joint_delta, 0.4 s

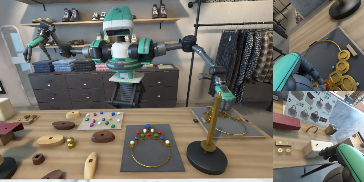R joints 94 83 -52 115 -105 98 -135, 448 -392 312, 0 0 -100, 94 -34 0, 96, tips 15 -12 123, 21 106 124, 4 106 125, -13 107 122, -28 104 102. L joints 62 111 -82 89 108 -28 -6, 355 671 40, 2 -1 -100, -94 -35 -1, 0, tips 15 -38 124, 17 -53 125, 6 -43 73, -10 -40 65, -21 -39 59. Torso joints 246. Base. Camera 1066 451 421, -88 -29 -38, -31 95 -3

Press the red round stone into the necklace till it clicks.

R499501499500500499500500 L499477472473515523486501t500495499i501504499m500500494r500500496l501499496 B500500500
